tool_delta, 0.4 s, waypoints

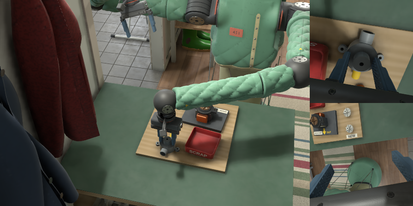R -102 940 1427, 24 91 -34, -93 31 18, 110. L -6 1172 1015, 0 100 0, -93 0 37, 42. Base. Camera 2052, -3 69 72, 100 5 0

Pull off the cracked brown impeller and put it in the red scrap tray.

R500500500 L498499436500500500500 B500500500
